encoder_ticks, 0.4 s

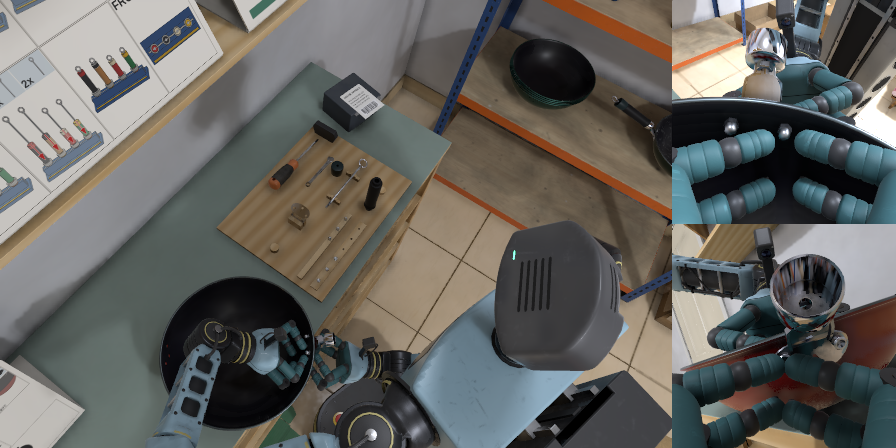R joints -28 -6 -45 86 149 -38 -65, 263 197 63, 58 75 31, 81 -49 -31, 0, tips 19 -7 109, 19 8 109, -19 6 110, -19 -7 114. L joints 82 76 -115 113 -46 69 168, 268 197 60, -47 -67 -57, -86 49 14, 11, tips 19 14 109, 19 -13 109, -19 -13 109, -19 14 109. Torso joints 727. Base. Camera 105 348 1090, 32 -34 -88, -60 -80 9
1727,1981,1535,3029,3747,1621,1309,0,19,-7,109,19,8,109,-19,6,110,-19,-7,114,2978,2918,744,3336,1530,2837,3964,11,19,14,109,19,-13,109,-19,-13,109,-19,14,109,727,0,0,2048

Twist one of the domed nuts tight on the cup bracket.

1727,1981,1534,3029,3747,1622,1309,0,19,-4,107,19,2,105,-19,4,109,-19,-4,112,2955,2915,766,3328,1542,2833,3776,12,19,14,109,19,-14,109,-19,-13,108,-19,14,109,727,0,0,2048
